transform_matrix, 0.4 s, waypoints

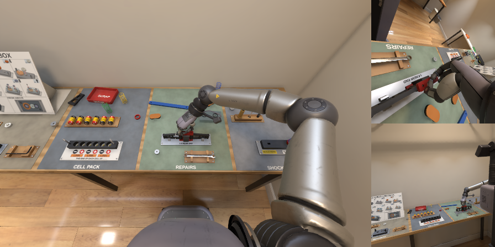R 447 -1 67, 1 -1 -100, -45 89 -1, 0, tips 15 29 90, 15 48 92, 6 36 55, -8 34 49. Base. Head 0 56. Camera 122 -2 621, 56 0 -83, 0 -100 0
matrix: -0.891 -0.454 0.006 0.447 -0.454 0.891 -0.008 -0.001 -0.001 -0.009 -1.000 0.067; gripper: 0.000; thumb: 0.015 0.029 0.090; index: 0.015 0.048 0.092; middle: 0.006 0.036 0.055; ring: -0.008 0.034 0.049
base: 0.000 0.000 0.000
head: 0.001 0.976

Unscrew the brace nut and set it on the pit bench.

matrix: -0.099 -0.995 0.006 0.445 -0.995 0.099 -0.001 -0.001 0.000 -0.006 -1.000 0.067; thumb: 0.015 0.034 0.087; index: 0.017 0.042 0.088; middle: 0.006 0.037 0.054; ring: -0.008 0.036 0.047
head: 0.000 0.974
